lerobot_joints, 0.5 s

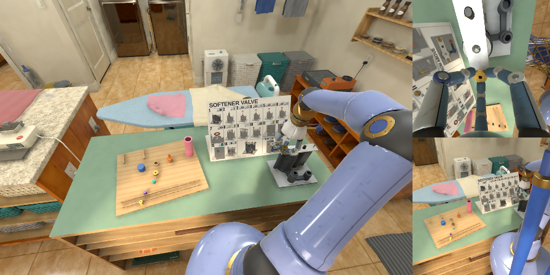R joints 67 36 48 95 -28 60 -153, 474 -261 170, 4 0 -100, -78 62 -3, 20, tips 0 -20 145, 15 8 144, -15 8 144. Torso joints 575. Base. Camera 20 140 750, 69 -9 -72, -13 -99 0
{"j1.pos": 66.7, "j2.pos": 36.0, "j3.pos": 47.5, "j4.pos": 94.8, "j5.pos": -28.5, "j6.pos": 60.1, "j7.pos": -152.5, "grip.pos": 14, "thumb_x.pos": 0.0, "thumb_y.pos": -19.9, "thumb_z.pos": 144.8, "index_x.pos": 14.9, "index_y.pos": 7.8, "index_z.pos": 144.3, "middle_x.pos": -15.3, "middle_y.pos": 8.4, "middle_z.pos": 144.4, "t1.pos": 574.5, "forward.pos": 0.0, "left.pos": 0.0, "turn_left.pos": 0.0}

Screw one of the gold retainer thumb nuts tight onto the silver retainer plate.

{"j1.pos": 66.1, "j2.pos": 36.3, "j3.pos": 46.6, "j4.pos": 95.4, "j5.pos": -28.7, "j6.pos": 58.9, "j7.pos": -150.4, "grip.pos": 3, "thumb_x.pos": 0.0, "thumb_y.pos": -5.8, "thumb_z.pos": 138.8, "index_x.pos": -1.1, "index_y.pos": -2.2, "index_z.pos": 134.3, "middle_x.pos": -0.3, "middle_y.pos": -0.6, "middle_z.pos": 136.5, "t1.pos": 574.6, "forward.pos": 0.0, "left.pos": -0.1, "turn_left.pos": 0.0}
